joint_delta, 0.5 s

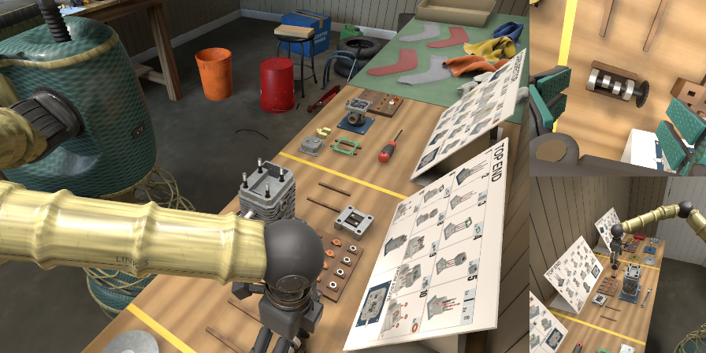R joints 131 47 37 86 -61 -74 35, 811 -446 82, 0 0 -100, 22 97 0, 108. Torso joints 464. Base. Camera 877 -678 655, -27 70 -66, 94 33 -4

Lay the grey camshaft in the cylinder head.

R494498492504495515513494 B500500500
